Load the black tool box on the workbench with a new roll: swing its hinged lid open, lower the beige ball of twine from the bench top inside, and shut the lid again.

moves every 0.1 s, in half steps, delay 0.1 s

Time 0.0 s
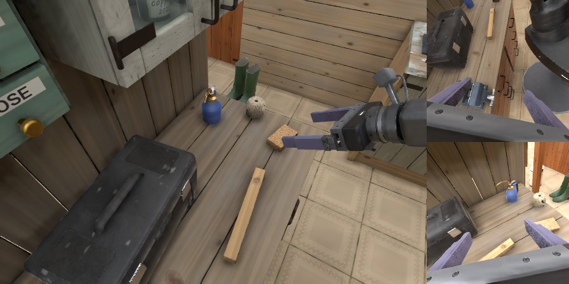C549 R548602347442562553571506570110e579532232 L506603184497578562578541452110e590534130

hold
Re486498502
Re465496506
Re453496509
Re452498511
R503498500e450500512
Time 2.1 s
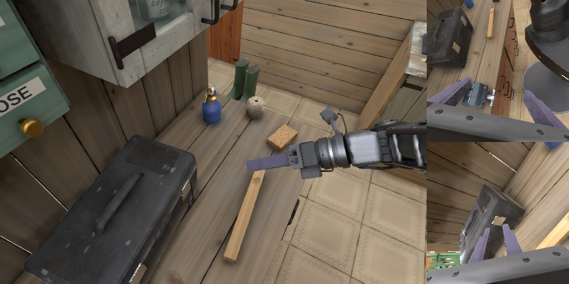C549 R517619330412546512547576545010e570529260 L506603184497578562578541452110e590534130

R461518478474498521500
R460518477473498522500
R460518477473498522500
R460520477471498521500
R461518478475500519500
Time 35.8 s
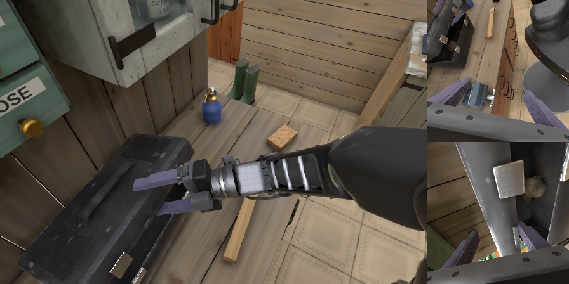C549 R463622312407536494536592483093e548533265 L505603184497578562578541452110e590534130

R514532495493500482500
R523524490496500489500
R531516489
R536512492
R532524497
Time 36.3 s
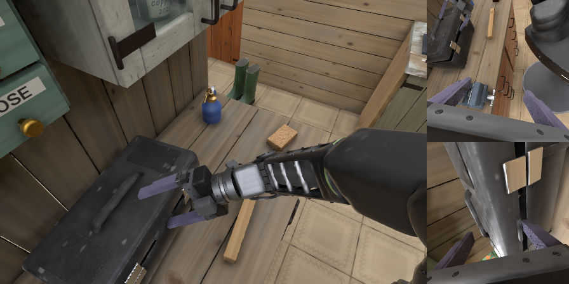C549 R469629310411544493545587479100e547534264 L506603184497578562578541452110e590534130

R524536498
R513542500
R506542499
R503534500
R503524500
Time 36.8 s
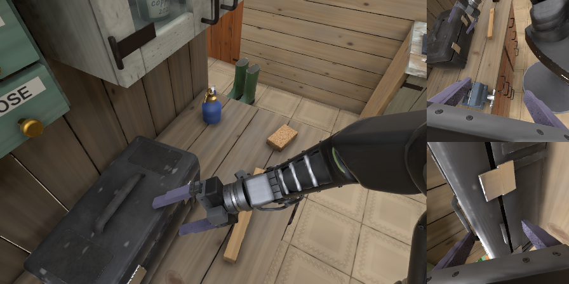C549 R472639310410544493544587479101e559536284 L506603184497578562578541452110e590534130

R502518501500500497500
R500514500
hold
hold
hold
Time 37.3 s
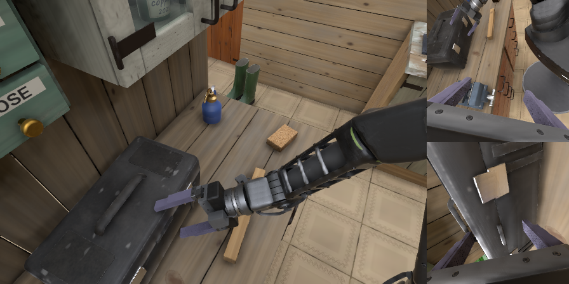C549 R472641309409542493542588480102e567538292 L506603184497578562578541452110e590534130

hold
hold
Re514504508
Re536510522
Re548518529
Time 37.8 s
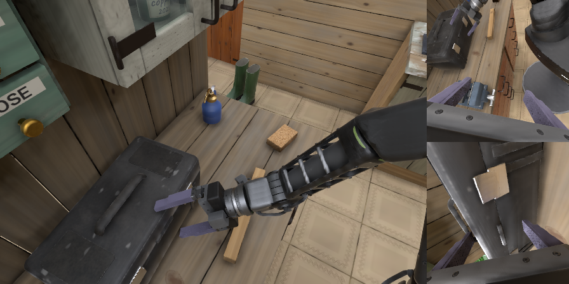C549 R472641309409542493542588480102e571540295 L506603184497578562578541452110e590534130

Re556524532
Re561530536
Re561536536
Re559542535
Re557548534
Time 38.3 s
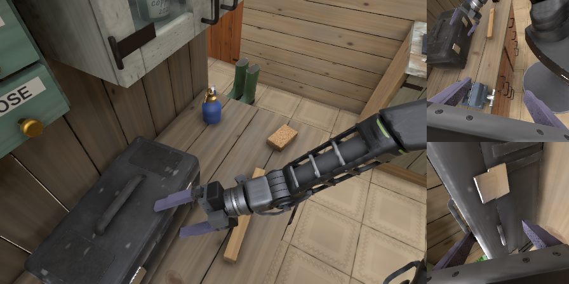C549 R472641310410542493543588480102e589549305 L506603184497578562578541452110e590534130

Re554552531
Re550554530
Re543552526
R502512501e534548521
R503506500e532542514
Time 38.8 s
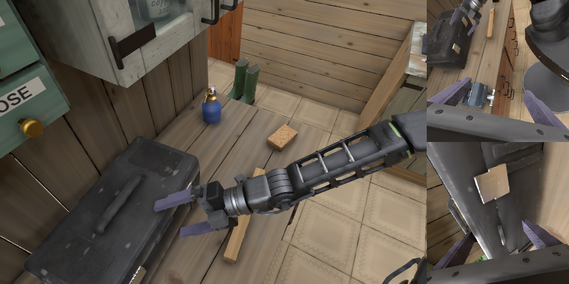C549 R472641310410542493543588480102e603564312 L506603184497578562578541452110e590534130

R504486498e539538505
R510462500498500493500e557552498
R523444503494500491500e574578496
R538440506492502484500e564576491
R549442505488500476500
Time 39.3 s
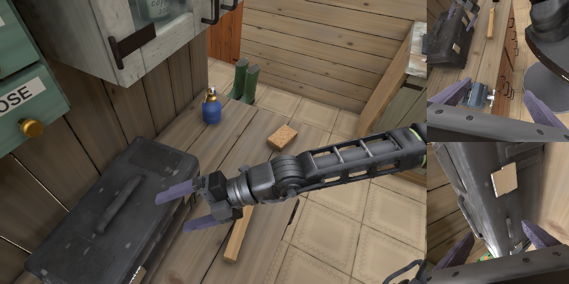C549 R479629311415551491552582476100e619581311 L506603184497578562578541452110e590534130

R552446502488498473500
R550444493488498473500
R545444487488500476500
R533452483491500483500
R521466486494498491500
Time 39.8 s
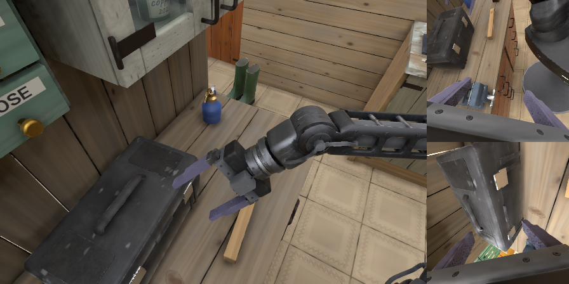C549 R490615309426566486567568468100e624580307 L506603184497578562578541452110e590534130

R509484492498498496500
hold
R500500497
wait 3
R498500499
R497500500
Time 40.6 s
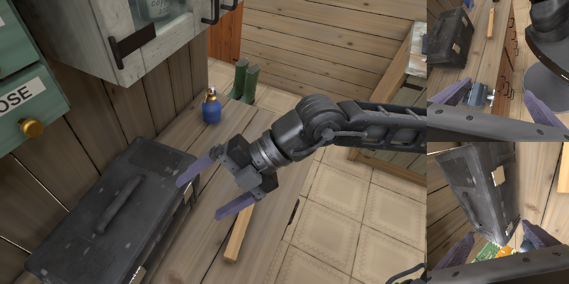C549 R491613308428567485568566468100e623579307 L506603184497578562578541452110e590534130

hold
hold
hold
hold
hold
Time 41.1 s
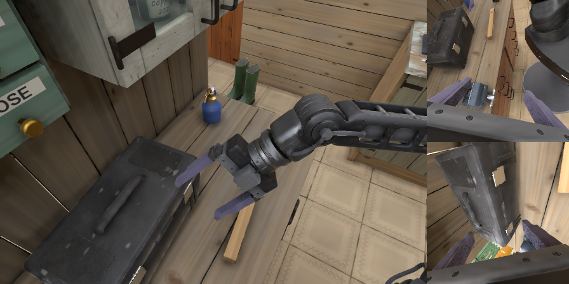C549 R491613309428567485568566468100e623579307 L506603184497578562578541452110e590534130

hold
hold
hold
hold
hold
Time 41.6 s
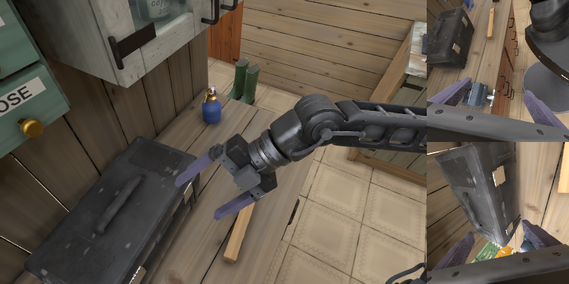C549 R491613309428567485568566468100e623579307 L506603184497578562578541452110e590534130

done
